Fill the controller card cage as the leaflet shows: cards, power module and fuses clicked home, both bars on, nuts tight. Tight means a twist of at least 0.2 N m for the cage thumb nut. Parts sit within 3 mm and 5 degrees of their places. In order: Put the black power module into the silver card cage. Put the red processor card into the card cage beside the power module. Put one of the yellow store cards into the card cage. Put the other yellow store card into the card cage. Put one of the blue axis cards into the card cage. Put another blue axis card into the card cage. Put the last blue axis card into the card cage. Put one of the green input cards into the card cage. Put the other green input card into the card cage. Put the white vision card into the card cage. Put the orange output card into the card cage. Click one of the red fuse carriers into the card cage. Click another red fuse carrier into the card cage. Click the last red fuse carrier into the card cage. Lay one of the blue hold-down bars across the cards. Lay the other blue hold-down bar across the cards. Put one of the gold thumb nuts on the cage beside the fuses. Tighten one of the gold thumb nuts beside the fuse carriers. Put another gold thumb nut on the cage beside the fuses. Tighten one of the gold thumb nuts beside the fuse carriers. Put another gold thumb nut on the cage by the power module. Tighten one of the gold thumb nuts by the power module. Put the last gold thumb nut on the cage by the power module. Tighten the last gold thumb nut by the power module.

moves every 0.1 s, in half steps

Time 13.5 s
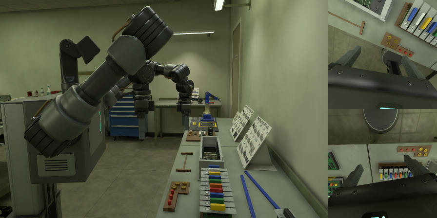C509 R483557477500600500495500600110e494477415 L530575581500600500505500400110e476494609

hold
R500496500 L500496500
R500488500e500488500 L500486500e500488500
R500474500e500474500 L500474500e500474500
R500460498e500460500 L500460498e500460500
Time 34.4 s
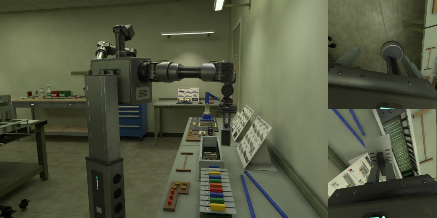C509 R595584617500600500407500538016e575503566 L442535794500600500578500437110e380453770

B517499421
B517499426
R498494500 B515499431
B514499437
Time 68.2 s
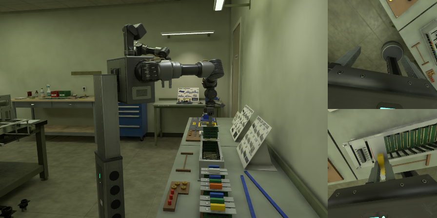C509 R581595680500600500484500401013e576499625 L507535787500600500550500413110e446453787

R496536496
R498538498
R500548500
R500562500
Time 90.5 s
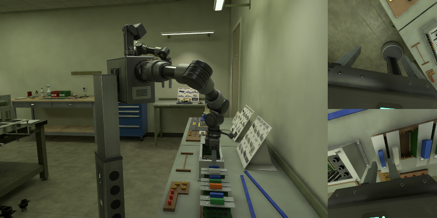C509 R563615555500600500484500401028e538505516 L507535787500600500550500413110e446452787

hold
R502500502
hold
hold
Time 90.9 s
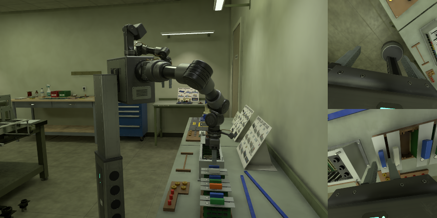C509 R564615555500600500484500401028e538505517 L507535787500600500550500413110e446452787

hold
R498518500
R500536500
R500544500
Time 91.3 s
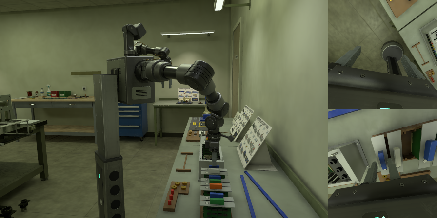C509 R564619555500600500484500401028e540506518 L507535787500600500550500413110e446452787

R500538500
R500524500
hold
hold
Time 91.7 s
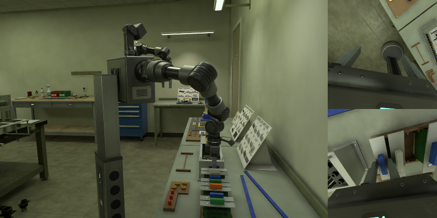C509 R564623556500600500484500401028e543507520 L507535787500600500550500413110e446452787

R498498500500500500472
hold
hold
hold
hold
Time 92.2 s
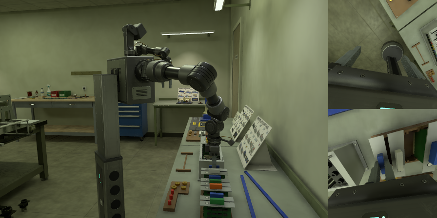C509 R564623556500600500484500401014e543507520 L507535787500600500550500413110e446452787

hold
R500468500
R500434500
R500404500
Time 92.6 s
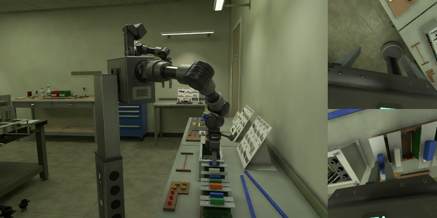C509 R564615555500600500484500401013e539505518 L507535787500600500550500413110e446452787

R498390500
R498382502
R500386510
R506410542
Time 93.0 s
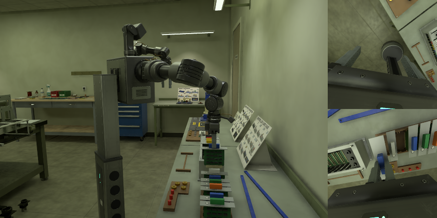C509 R564593557501600500484500401013e530502512 L507535786500600500550500413110e446452787

R512438578
R515470605
R518490615
R516498619
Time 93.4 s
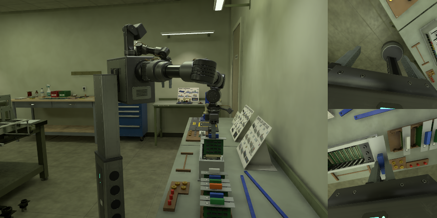C509 R567587577500600500484500401013e545502521 L507535787500600500550500413110e446452787

R516500621
R514500617e593484602 Le498500500
R514500619e590464612
R516496617e578460618
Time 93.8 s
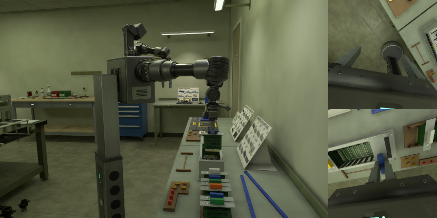C509 R570587601500600500484500401013e564499542 L507535786500600500550500413110e446452787

R516496619e568472621
R516498617e556486619
R516498619e548488618
R514502617
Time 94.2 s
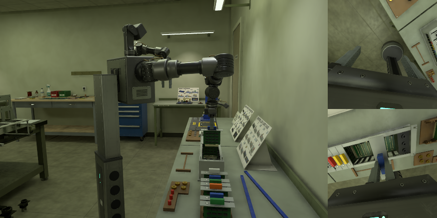C509 R573587621500600499484499401013e576495566 L507535787500600500550500413110e446452787

R516498617
R516500619
R516498617
R514504617e506498616
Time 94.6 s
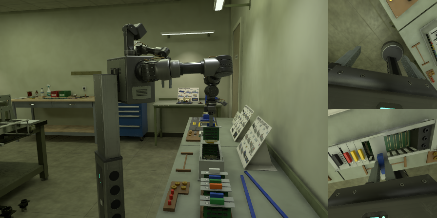C509 R576587645500600500484499401013e581495590 L507535787500600500550500413110e446452787

R513510609e499488610
R510528578e496498584
R506542542
R503536512
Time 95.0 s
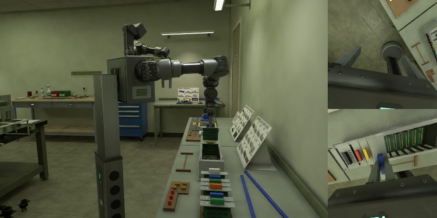C509 R578594662500600499484499401013e580495607 L507535787500600500550500413110e446452787

R502516500
hold
hold
hold
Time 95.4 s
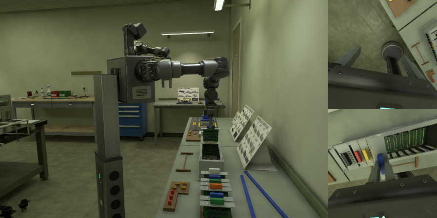C509 R578594661500600500484500401013e580497608 L507535786500600500550500413110e446452787

hold
R498512500
R498526498
R498534496
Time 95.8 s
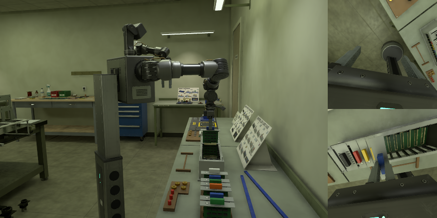C509 R578598662500600500484500401013e580499608 L507535787500600500550500413110e446452787

R500536498
R500550498
R500564500
R500576500
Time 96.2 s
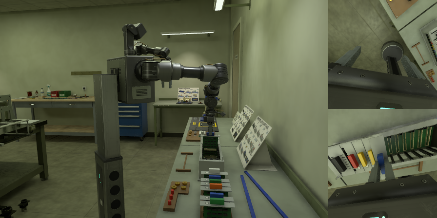C509 R578608661500600500484500401013e580506609 L507535787500600500550500413110e446452787

R500576500
R500560500
R500544498
R500534498
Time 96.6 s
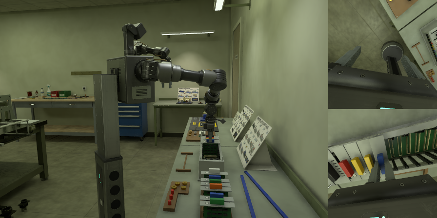C509 R578619662500600500484500401013e578514612 L507535787500600500550500413110e446452787

R500530498
R500526498
R500526498e498510504
R500522498
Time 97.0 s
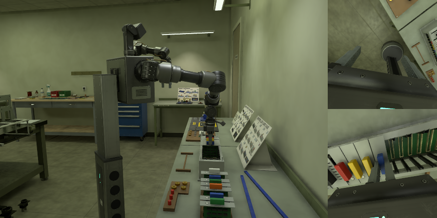C509 R578622662500600500484500401014e578517612 L506535787500600500550500413110e446452787

hold
hold
hold
R500506498
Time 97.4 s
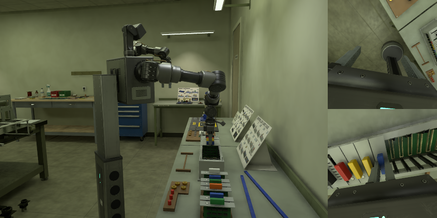C509 R578622662500600500484500401013e578516613 L506535786500600500550500413110e446452787

R500498498
R500496498
hold
hold
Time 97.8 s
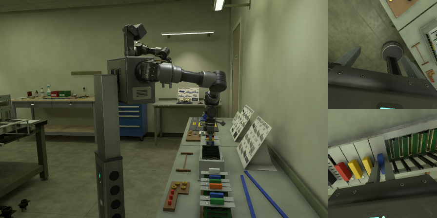C509 R578622662500600500484500401013e578516612 L507535787500600500550500413110e446452787

hold
hold
R500498500500500500515
hold
R500500500
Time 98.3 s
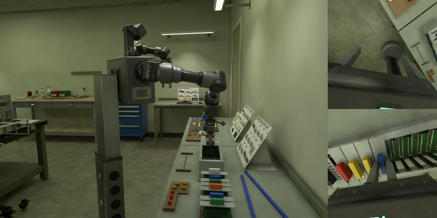C509 R578622662500600500484500401026e578516612 L507535787500600500550500413110e446452787

R498500500
hold
hold
hold
hold
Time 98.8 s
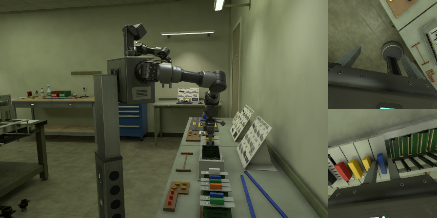C509 R578622662500600500484500401028e578516612 L507535787500600500550500413110e446452787

hold
R500468496
R497440486
R494434452
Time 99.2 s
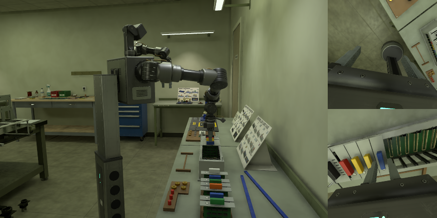C509 R577615660500600500484500401028e579512610 L507535787500600500550500413110e446452787

R486454413
R484476385
R484492379e500482386
R484500377
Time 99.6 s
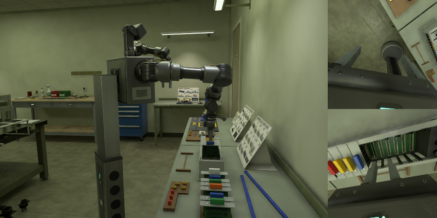C509 R574610638500600501484501401028e580507590 L507535786500600500550500413110e446452787

R482500379
R482500379
R482500379
R482500379e460490384
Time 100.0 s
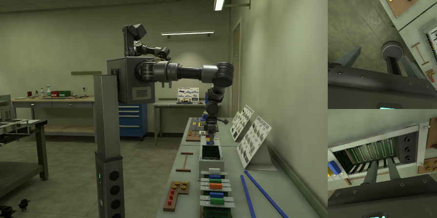C509 R571610614500600500484500401028e576506566 L507535787500600500550500413110e446453787

R482500379e448500380
R484500379e436506377
R482502379
R482500379
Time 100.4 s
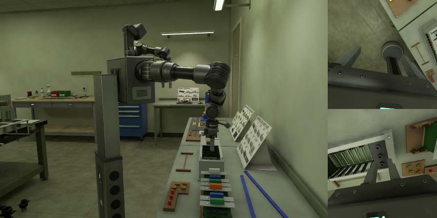C509 R568610590500600500484500401028e564506542 L507535787500600500550500413110e446452787

R482500379
R482500379
R484500379
R484500377
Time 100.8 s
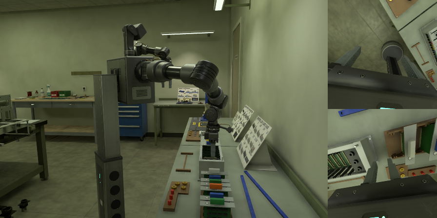C509 R564610565500600500484500401028e546505522 L507535787500600500550500413110e446452787

R484500379
R482500379
R482500381
R482500379e414498462
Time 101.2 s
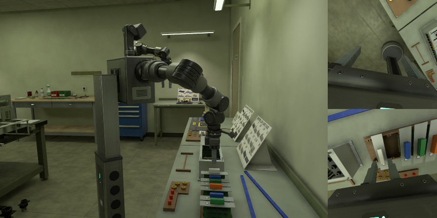C509 R561610541500600500484500401028e526503510 L507535787500600500550500413110e446452787

R484502385e424500470
R488516409
R491528438
R497524470
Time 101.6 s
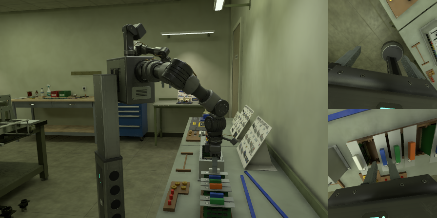C509 R558614524500600500484500401028e516503506 L507535786500600500550500413110e446452787

R502510490
hold
hold
R498500500
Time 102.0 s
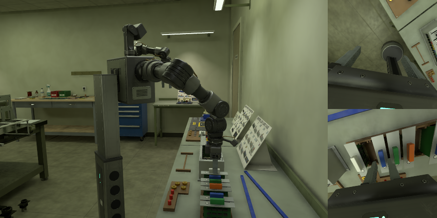C509 R559614524500600500484500401028e517503506 L507535787500600500550500413110e446452787

R500510500
R502528502
R502540502
R500542502e543498516
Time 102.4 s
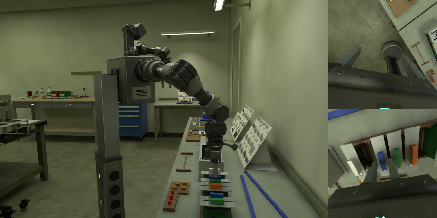C509 R559620524500600500484500401028e520504507 L507535787500600500550500413110e446452787

R500532502
R498516502
R500504500
hold
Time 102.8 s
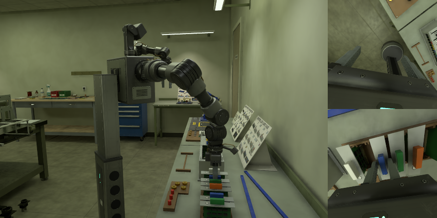C509 R559623524500600500484500401028e525504509 L507535787500600500550500413110e446452787

R498500500500500500472
R500500500
hold
hold
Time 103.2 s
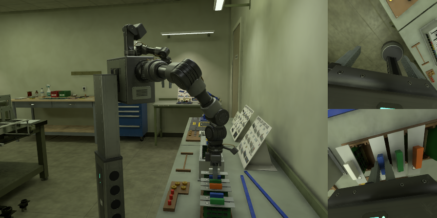C509 R559623524500600500484500401014e525504509 L507535787500600500550500413110e446452787

hold
hold
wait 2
R500468500e481488489
R500434502e459478480
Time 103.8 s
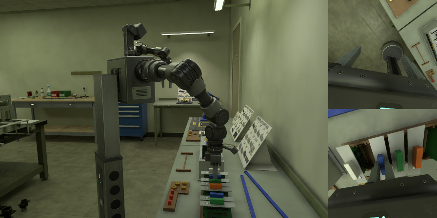C509 R559622524500600500484500401014e524503509 L507535787500600500550500413110e446452787

R498400502
R498386502
R498380502
R500384510
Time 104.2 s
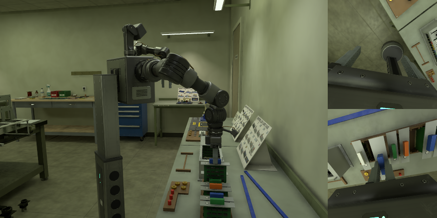C509 R559601525500600500484500401014e512497505 L507535787500600500550500413110e446452787

R506410544
R512442580
R517474607
R518492617
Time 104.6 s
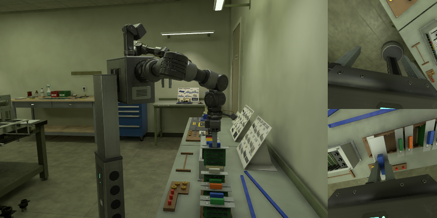C509 R560587538500600500484500401013e515496506 L507535786500600500550500413110e446452787

R518498621
R516498621
R514500619
R514500619
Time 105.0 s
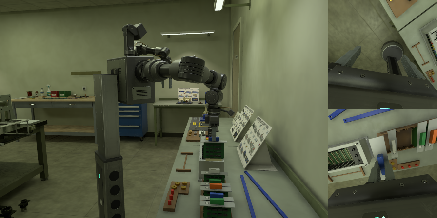C509 R564587561500600500484500401013e533500514 L507535787500600500550500413110e446452787

R516500619
R518498621
R516500621e603510593
R516500621e597494601
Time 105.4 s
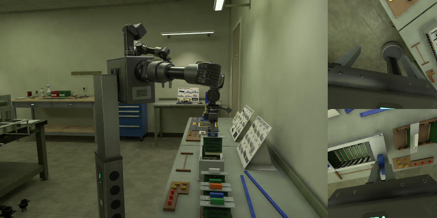C509 R567587585500600500484500401013e553505529 L507535787500600500550500413110e446452787

R516498619e594474612
R514498617e582468616 Le500500500
R516498619e572456625
R516498619e562450629
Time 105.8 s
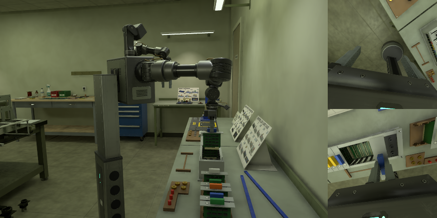C509 R570587606500600500484500401013e571499553 L507535787500600500550500413110e446452787

R516498617e550456628
R516498617e538474624
R516504617
R515510611
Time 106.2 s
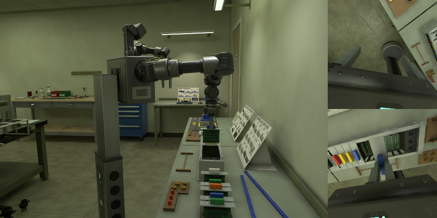C509 R574588633500600500484500401013e579493578 L507535787500600500550500413110e446452787

R510528580
R504544544
R503536514
R500516500
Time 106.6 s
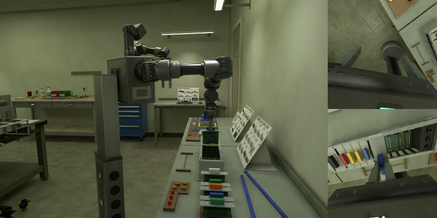C509 R575594644500600500484500401013e581498590 L507535787500600500550500413110e446452787

hold
hold
hold
R500498502
